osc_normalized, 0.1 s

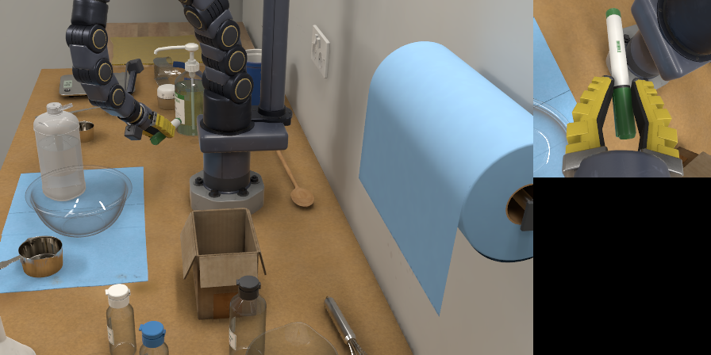R 46 -139 195, -56 51 -66, 50 84 23, 15. Camera 1265 -137 748, -87 15 -48, 16 99 3

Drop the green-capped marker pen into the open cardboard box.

[0.147, 0.019, 0.064, -0.096, -0.076, -0.004, 0.74]
